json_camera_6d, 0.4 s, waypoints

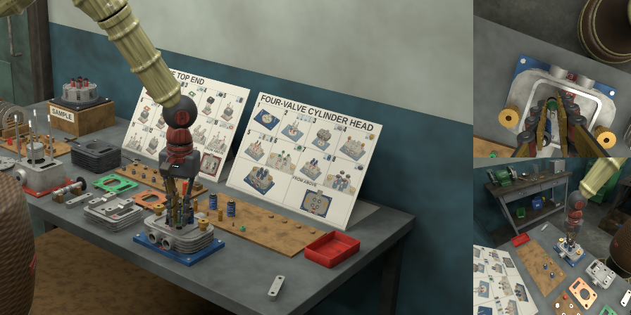R -142 149 1815, -4 92 39, -96 -14 24, 14. Base. Camera 929, 3 -92 -38
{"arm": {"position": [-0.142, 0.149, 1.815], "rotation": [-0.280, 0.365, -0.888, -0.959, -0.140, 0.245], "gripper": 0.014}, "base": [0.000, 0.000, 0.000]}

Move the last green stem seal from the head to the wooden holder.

{"arm": {"position": [-0.138, 0.105, 1.797], "rotation": [-0.280, 0.366, -0.887, -0.960, -0.134, 0.248], "gripper": 0.000}, "base": [0.000, 0.000, 0.000]}
